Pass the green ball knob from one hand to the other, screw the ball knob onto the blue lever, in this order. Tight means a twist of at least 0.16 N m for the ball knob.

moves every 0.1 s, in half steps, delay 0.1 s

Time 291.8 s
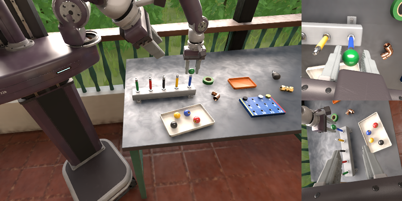C543 R506554364552577537510538408041e416474339 L547616424500600500600500505040e506503413

L497498501498392499500
L496498500500392500500
L496498500500392500500
L498498499498392499500
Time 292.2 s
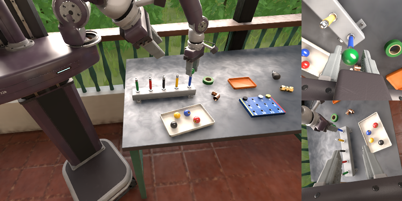C543 R506554364552577537510538408041e416474339 L547616424500600500564500577040e506503413

L498498499498398499500
L497498501500438500500
L497496501500480500500
hold
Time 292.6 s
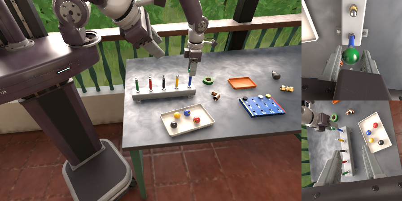C543 R506554364552577537510538408041e416474339 L547616424500600500501500600040e506503413

L496498500500500500500
hold
hold
L497498501500546500489
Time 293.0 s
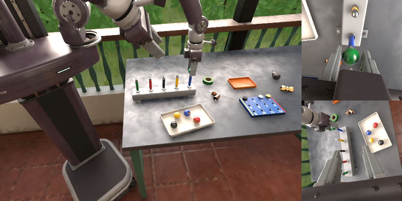C543 R506554364552577537510538408041e416474339 L547616424500600500499500600040e506503413

L497496501500594500500
L498496504503610499500
L498496504501608498500
L498496504501610498497
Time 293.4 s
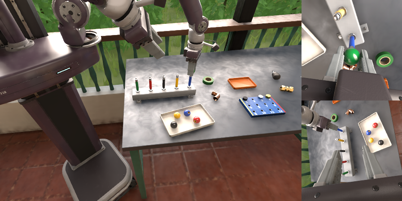C543 R506554364552577537510538408041e416474339 L547616423500600500552500585031e506503413

L498496504501610498500
L498496504503610499500
L500496504503610499500
L500496504501610498500
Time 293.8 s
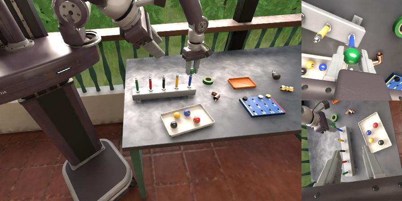C543 R506554364552577537510538408041e416474339 L547616423500600500598500519031e506503413

L500496504501610498500
L500496504503608499500
L500496504503610499500
L500496504501610498500
